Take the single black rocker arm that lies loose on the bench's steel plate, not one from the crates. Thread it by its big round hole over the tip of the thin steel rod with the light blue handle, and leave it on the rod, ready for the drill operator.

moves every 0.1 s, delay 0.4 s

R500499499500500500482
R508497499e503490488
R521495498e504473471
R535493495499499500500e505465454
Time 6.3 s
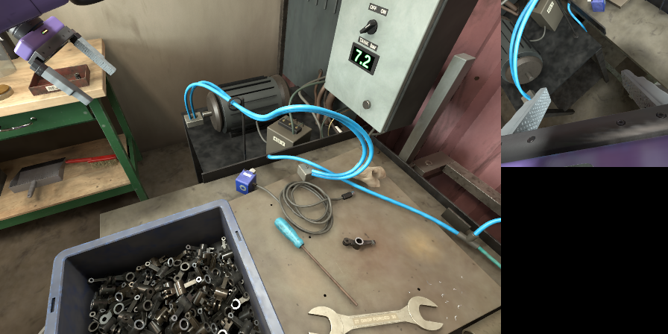C545 R408577395558581502487512402110e445510359

R545491493e509477443
R549491490499499501500e511493440
R550492487499498501500e510500438
R549494483e508508440
R548495479500498500500e504515442
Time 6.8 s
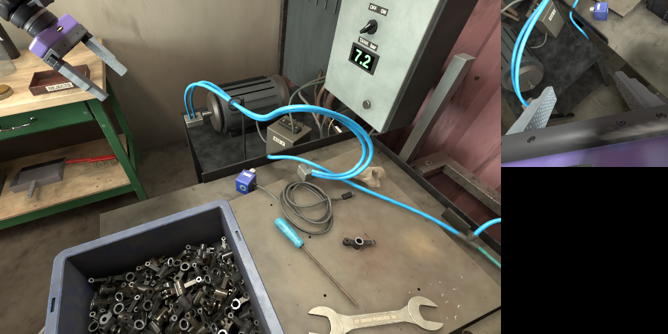C545 R417576394558581501487511401092e446500347

R547497476499498499500
R546499474499499499500
R543501472499499500500
R541502469499498500500
R540504467e486507451
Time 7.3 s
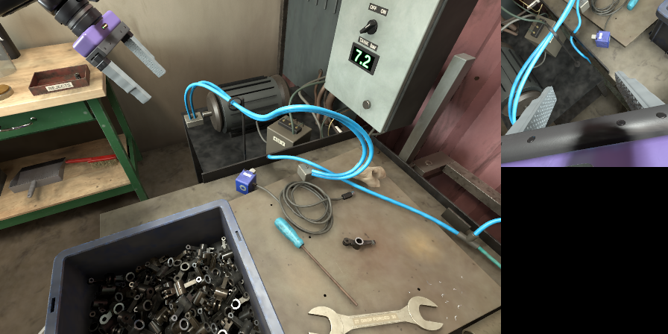C545 R447573384557582501490508401092e450502313

R539506466499498500500e484508455
R538508465e483510459
R537509464499499500500
R535511464499499500500
R535513463499499500500
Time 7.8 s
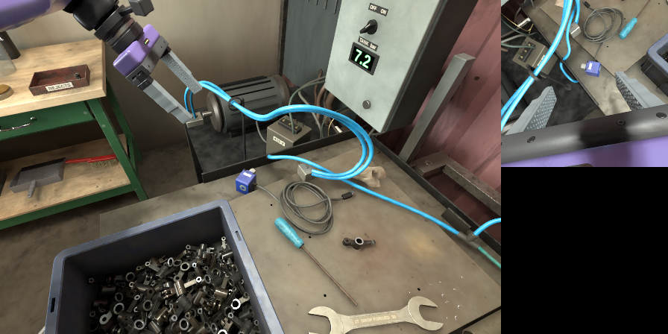C545 R471575367556583501493506400092e445507285

R534514463499498500500
R533515463e484511476
R533516464499499499500
R533517465499499500500
R533519465499499500500
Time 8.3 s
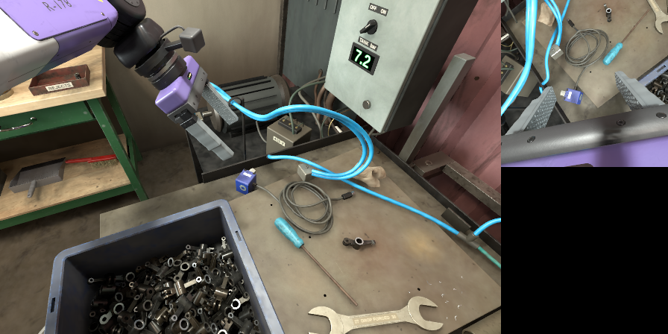C545 R491581346555583501496504400092e435514265

R533520466499499500500
R533522467499499500500
R533523468499498500500
R533523469e500514499
R533524471499499499500e503516502
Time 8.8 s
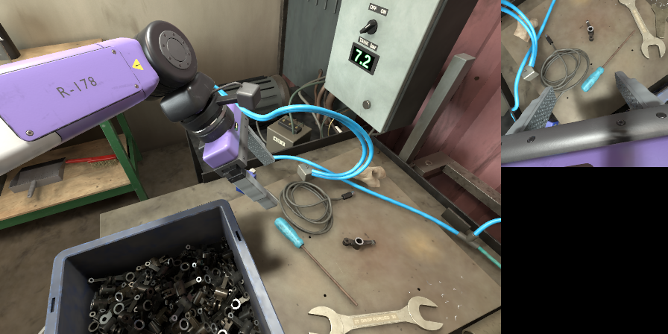C545 R510592326555584501498502400092e428521255

R529522476e505516504
R524518481500499500500
R515511489
R505504496
R500499500499500499500
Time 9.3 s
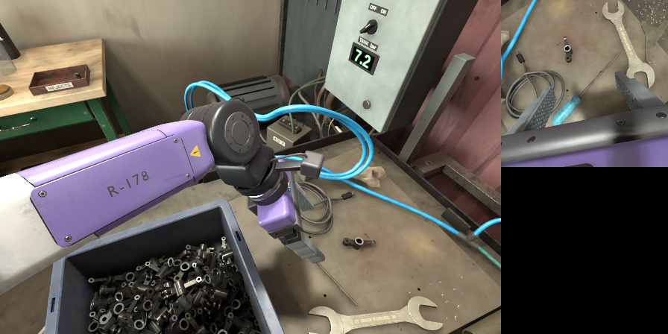C545 R528606309554584501501500400092e428530253

hold
R499498501500500500460
R507500503500501500460
R519502506500501499460
R532505510500502499460
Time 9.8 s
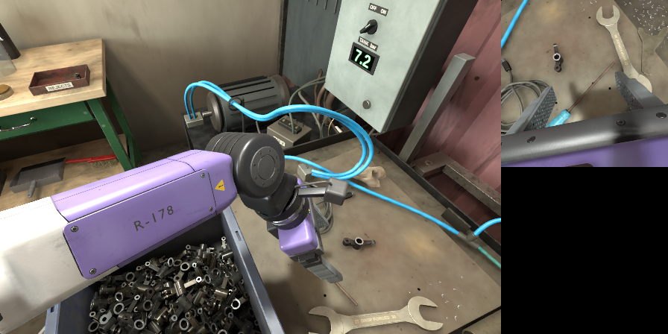C545 R534610304555584501502500400092e429534255

R542508512500503499460
R546512513500504498460
R546516513500505497460
R540520511499505497479
R530526508499506497500
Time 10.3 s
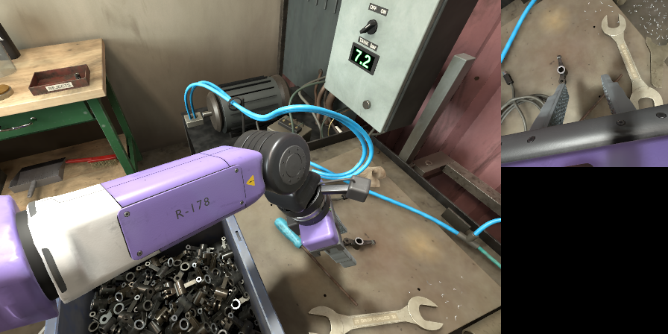C545 R545612307555584500499500400051e435537261

R518526505500505497500
R506523502
R501518502
R502513506499502499500
R503507512499504499500
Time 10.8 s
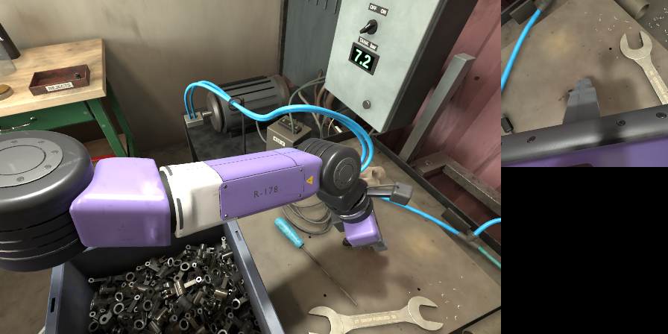C545 R566625313557582494490500400000e448547287

R503501517500504499500
R500499518500505500500
R497498519500505500500e504496514
R494498517500504500500
R492498512500504500500
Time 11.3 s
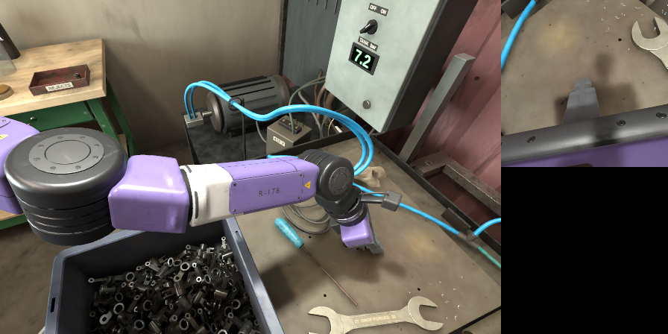C545 R568633317558581491486500401000e450554297

R493494508
R496487504500501500540
R496482499499501498540
R492482496499501494540
R485486493498501490540
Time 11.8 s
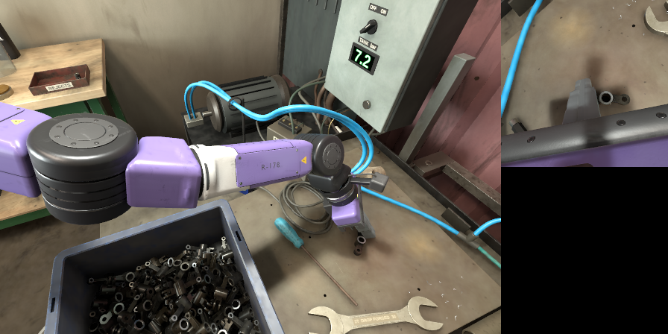C545 R566633325557581487478500403000e452553303

R478490491496502486540
R478492493497501485540
R481494495498501488524
R487496496498501492500
Re498499496
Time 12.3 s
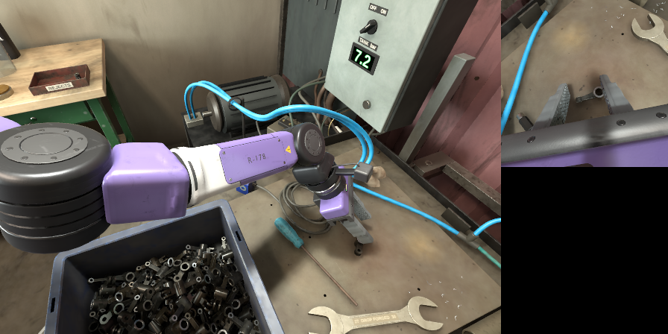C545 R561625323566573483476499403058e450548292

hold
hold
hold
hold
hold
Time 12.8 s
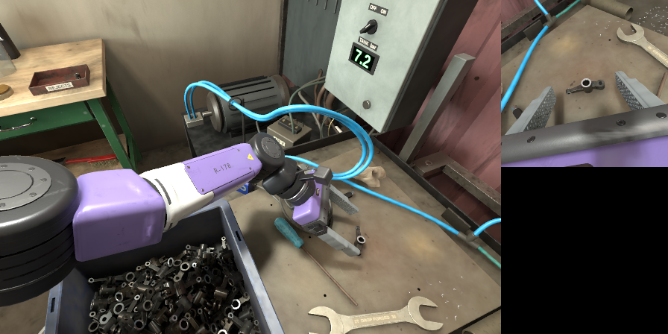C545 R554624321576561479474500403092e445550281

R498497501
hold
R499497500
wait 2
R504506499500498500500
R509513499500497500500
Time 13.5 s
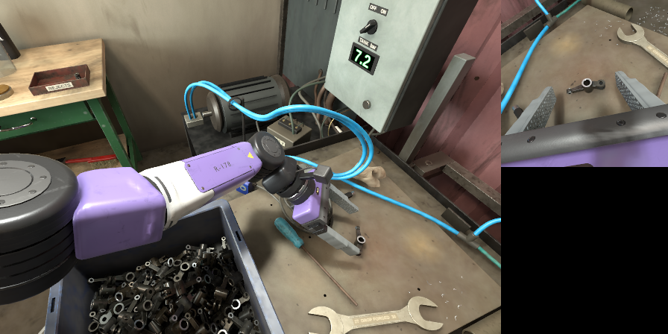C545 R554623322576561479474500403092e445549281

R509515499500498500500
R506513499500498500500
R504511499
R503508499
R500504500
R499500500
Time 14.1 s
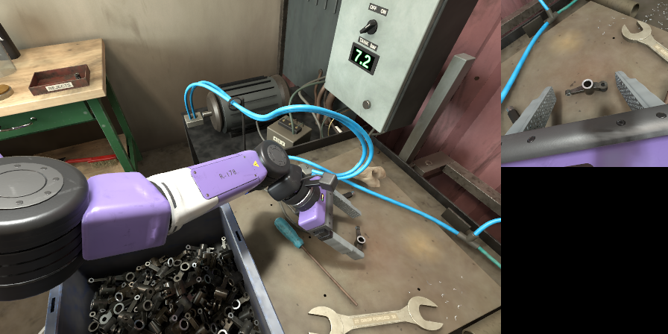C545 R557628321577562482477500403092e446552283

hold
R499498500500500500463
hold
hold
hold
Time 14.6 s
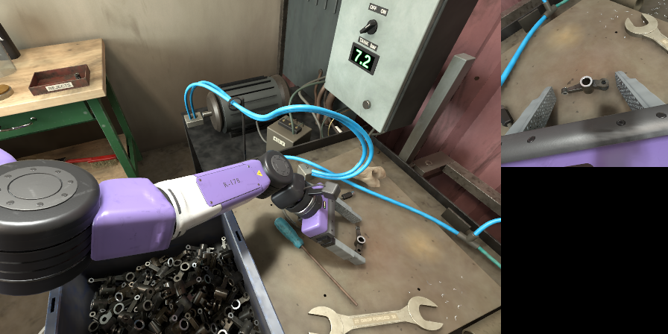C545 R559633321577562483478500402092e446555285

hold
hold
R499492500502502500500
R499486499504504502500
R499487498507508505500
R499490499510511506500
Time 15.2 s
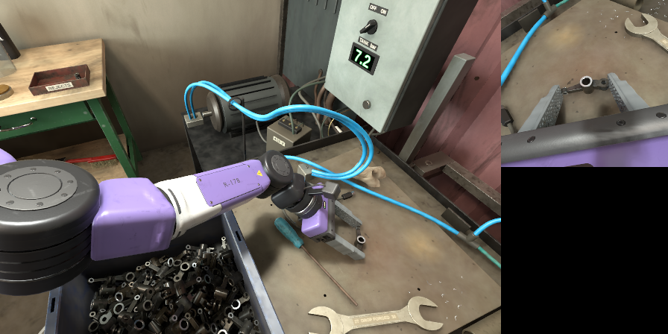C545 R559633321577562483478500402070e446555285

R499492500511512506500
R499492498511513507500
R499492497512513506500
R498493497511514505500
R498493496510515504500
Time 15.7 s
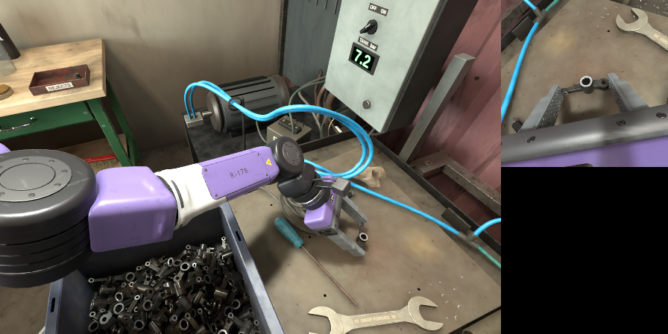C545 R559628321570569481465510407070e447552285

R498493496510515503500
R498493495510515503500
R497494495509516502500
R498494494509516502500
R498494494509516501500e503495505
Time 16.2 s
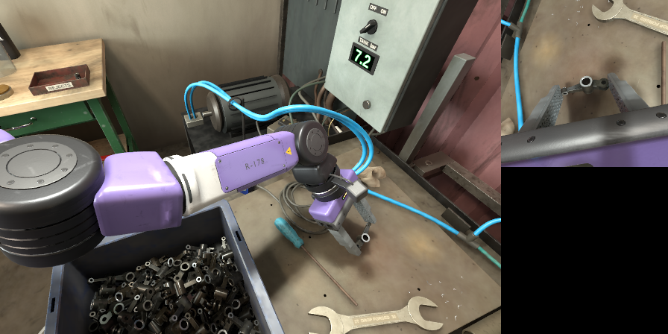C545 R559625319557580480440524424070e448551289

R497494493509516501500
R497494493508516500500
R497495493508517500500
R497495493507517500500
R498495492507517499500
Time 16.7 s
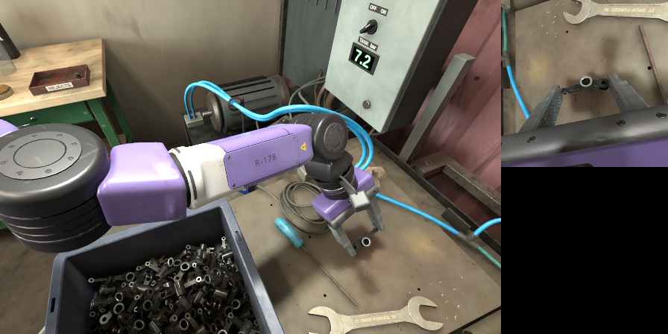C545 R558622316548585479420533451070e450550292

R497496491507517499500
R497496491507517498500
R497496491507517498500
R497496491506517498500
R497496491506517498500
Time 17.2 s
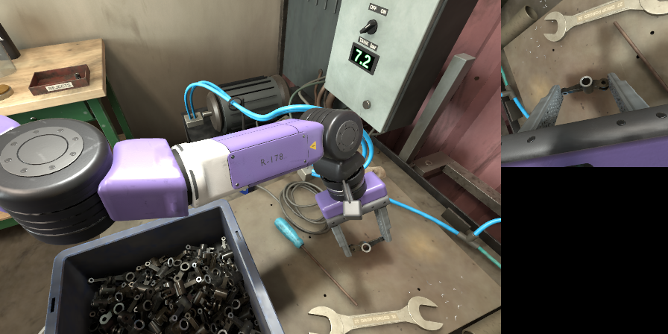C545 R557621311541588478409539484070e450549294

R497497491506517497500
R497497490506517497500
R497498491505518497500e499498500
R497498491505518497500e499497500
R497497491505517496500
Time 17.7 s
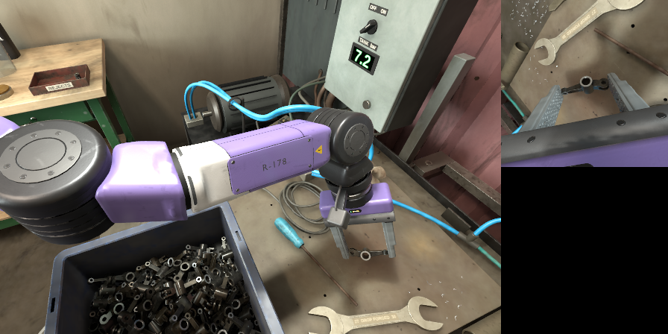C545 R556619306537590476411542520070e450550294

R496498490505517496500
R496498491505517496500
R497498491505517496500
R497499490505517495500
R497499490504517494500
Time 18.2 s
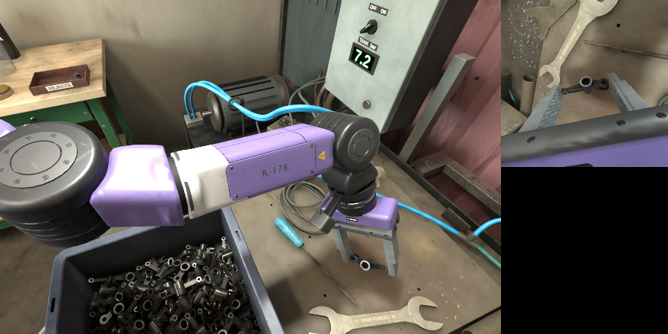C545 R554619301535590473427544552070e450550293

R497499491504517494500
R497499492504517495500
R497500492504517494500
R497500492503517493500e499502496
R498500492503517493500e500501498
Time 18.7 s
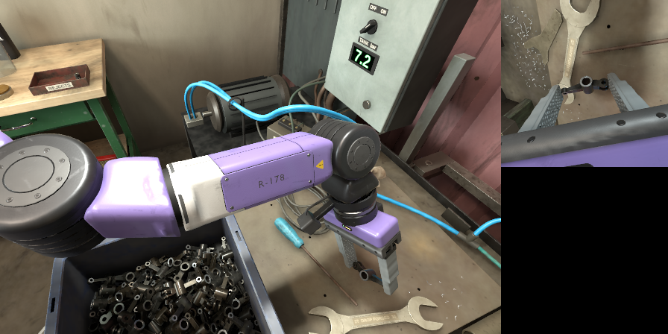C545 R553619296534589470452544576070e449552291

R498499492503517493500
R497500492503517493500
R497500493503517492500
R498501494502516491500
R498501494501516491500
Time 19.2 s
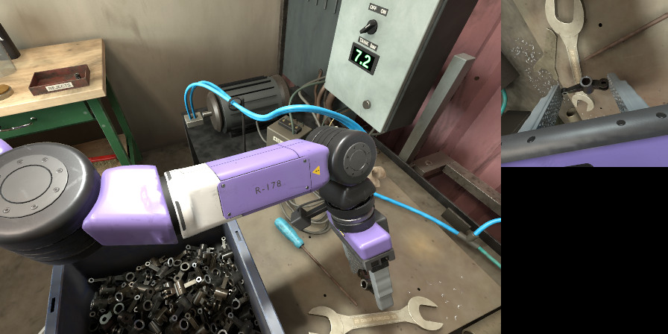C545 R552620291534587465486542590070e448553289

R498501494501516491500
R498501495501515490500
R498501495501515490500
R498501495501515489500e499506501
R498501496500515489500e499505503
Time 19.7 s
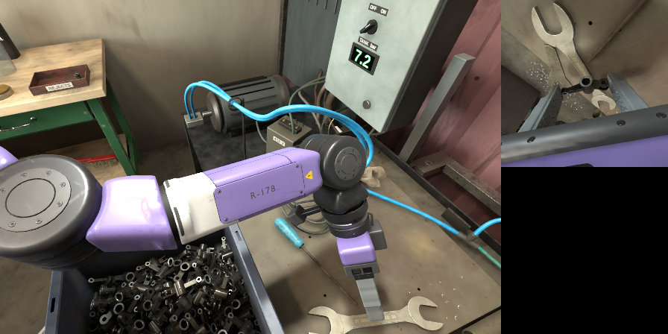C545 R551622287535583457521537590070e447557289

R498502496499514488500e500507504
R498502498498514487500
R498502498498513487500
R499502499498512487500
R499501499497512487500
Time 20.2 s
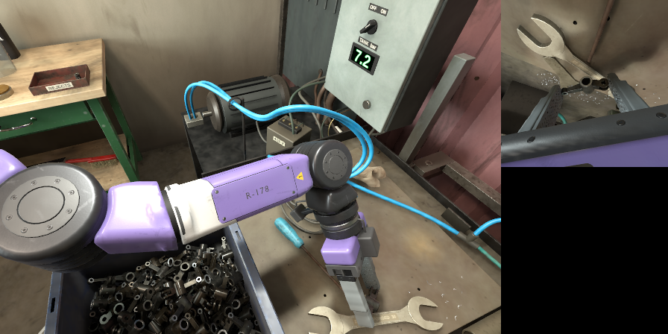C545 R551623285538576447553529580070e446561289

R499501499497510489500
R499500499498507491500
R499499500499504495500
hold
hold
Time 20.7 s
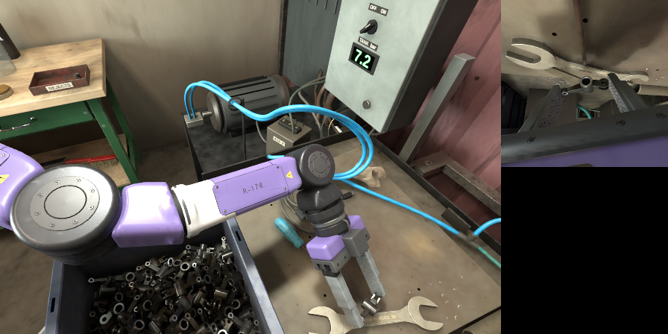C545 R550625284540565436574517564070e446566294

R498502500499500499500
R497505500498499499500
R497507501498499499500
R498505500
R499505500
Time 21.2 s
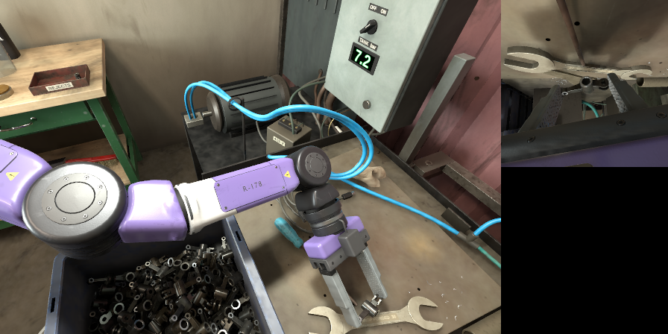C545 R550626284541560431580512559070e446567297

R499504501
R498502502
R498501501
R498500501
R497499503
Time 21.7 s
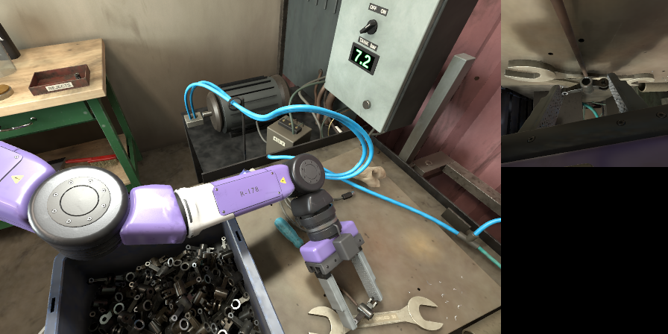C545 R550630284542558430580512559070e445570297

R496498504
R495498505501500500500
R495497506502501501500
R494497507503501503500
R494497507504501503500e501494497
